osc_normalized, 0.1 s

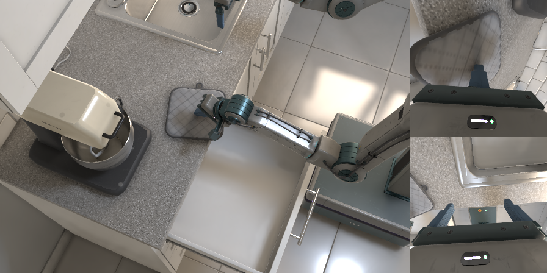R 719 15 1071, 0 0 -100, 0 -100 0, 110. L 693 328 936, 68 -6 -73, 72 -6 69, 0. Camera 342 924 2315, 20 -35 -92, -92 -40 -5

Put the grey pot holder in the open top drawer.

[0.000, 0.000, 0.000, 0.000, 0.000, 0.000, -1.00, -0.041, 0.014, 0.000, 0.000, 0.000, 0.000, 1.00]
